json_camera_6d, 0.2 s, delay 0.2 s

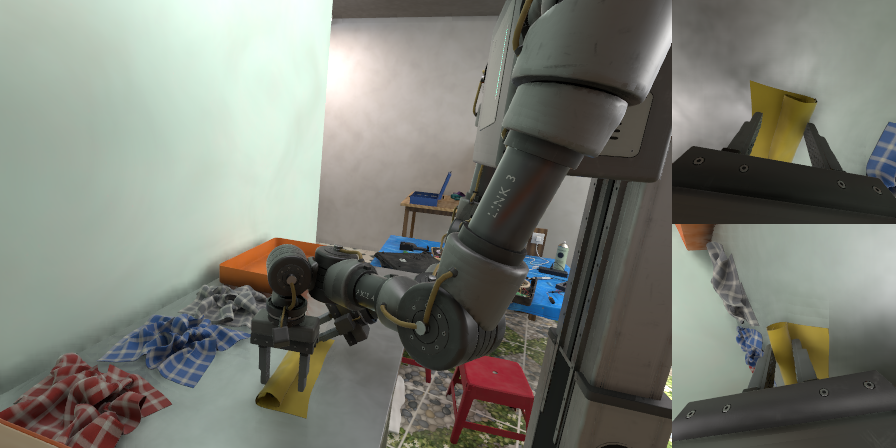R -54 250 828, -85 46 27, 49 87 7, 24. L -94 279 648, -7 97 22, -98 -11 18, 59. Base. Camera 452, 8 -97 -21
{"right": {"position": [-0.054, 0.250, 0.828], "rotation": [0.204, -0.194, 0.960, 0.491, 0.868, 0.071], "gripper": 0.024}, "left": {"position": [-0.094, 0.279, 0.648], "rotation": [-0.196, 0.202, -0.960, -0.978, -0.112, 0.176], "gripper": 0.059}, "base": [0.000, 0.000, 0.000]}

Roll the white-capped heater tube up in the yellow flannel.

{"right": {"position": [-0.055, 0.251, 0.828], "rotation": [0.203, -0.193, 0.960, 0.495, 0.866, 0.070], "gripper": 0.021}, "left": {"position": [-0.095, 0.285, 0.649], "rotation": [-0.196, 0.200, -0.960, -0.978, -0.116, 0.176], "gripper": 0.059}, "base": [0.000, 0.000, 0.000]}
